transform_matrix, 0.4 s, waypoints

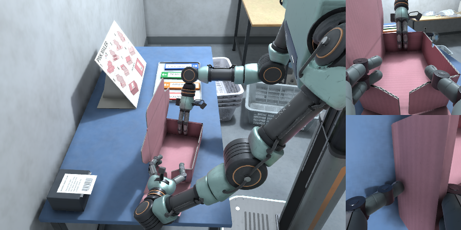R 438 -106 25, 5 51 -86, 5 85 52, 5, tips 0 -7 140, 12 15 146, -12 15 146. L 451 133 86, -7 -98 -17, -99 9 -10, 61, tips 0 40 145, 12 -38 147, -12 -39 146. Base. Camera 313 783 877, 14 -75 -65, -99 -17 -2
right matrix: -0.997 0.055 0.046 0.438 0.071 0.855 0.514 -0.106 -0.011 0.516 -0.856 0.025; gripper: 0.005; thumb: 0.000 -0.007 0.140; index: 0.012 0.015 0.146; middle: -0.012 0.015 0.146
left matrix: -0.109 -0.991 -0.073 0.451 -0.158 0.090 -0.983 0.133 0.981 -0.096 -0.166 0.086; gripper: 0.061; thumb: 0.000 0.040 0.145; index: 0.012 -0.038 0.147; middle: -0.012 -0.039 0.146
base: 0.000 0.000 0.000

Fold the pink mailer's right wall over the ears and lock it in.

right matrix: -0.998 0.063 0.030 0.432 0.070 0.850 0.523 -0.113 0.007 0.523 -0.852 0.006; gripper: 0.000; thumb: 0.000 -0.005 0.140; index: 0.012 0.005 0.143; middle: -0.012 0.005 0.143
left matrix: -0.098 -0.992 -0.074 0.449 -0.166 0.090 -0.982 0.131 0.981 -0.084 -0.174 0.078; gripper: 0.063; thumb: 0.000 0.041 0.145; index: 0.012 -0.039 0.147
base: 0.000 -0.001 -0.001
